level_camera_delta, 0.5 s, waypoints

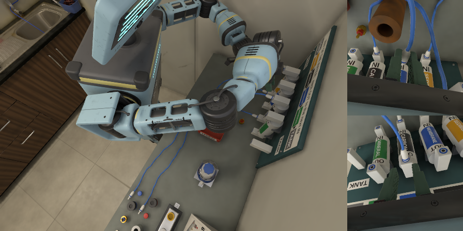R 337 609 414, 36 91 -21, 51 -1 86, 25. L 311 765 554, 29 93 -24, 65 -1 76, 13. Base. Camera 935, -10 89 44, 99 12 0

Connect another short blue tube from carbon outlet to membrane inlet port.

R473489499500501500500 L533520456502537503487 B500500500
